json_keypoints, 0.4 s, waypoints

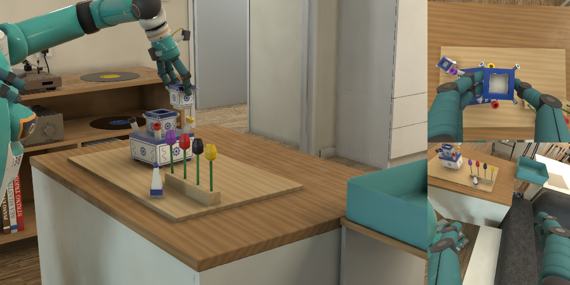R 155 -405 334, 69 31 -66, 57 -79 22, 126, tips 0 -75 146, 12 74 147, -12 74 147. L 552 188 219, 36 13 -92, 36 -93 1, 42, tips 0 30 145, 12 -29 147, -12 -30 147. Base. Camera 292 -1537 537, 19 95 -26, 98 -20 -2
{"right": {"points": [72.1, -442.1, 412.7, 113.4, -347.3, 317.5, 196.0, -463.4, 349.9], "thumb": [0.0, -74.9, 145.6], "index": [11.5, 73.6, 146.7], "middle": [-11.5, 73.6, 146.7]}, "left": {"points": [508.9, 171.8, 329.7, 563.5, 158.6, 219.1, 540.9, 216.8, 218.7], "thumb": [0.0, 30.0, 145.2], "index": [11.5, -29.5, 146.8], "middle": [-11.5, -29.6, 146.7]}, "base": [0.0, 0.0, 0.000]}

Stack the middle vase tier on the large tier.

{"right": {"points": [72.1, -442.2, 412.7, 113.4, -347.5, 317.5, 195.9, -463.6, 349.9]}, "left": {"points": [462.3, 218.3, 337.1, 515.5, 219.8, 226.8, 491.7, 261.5, 226.4], "thumb": [0.0, 12.3, 140.3], "index": [11.5, -14.7, 143.5], "middle": [-11.5, -14.9, 143.4]}, "base": [-0.1, 0.1, 0.000]}
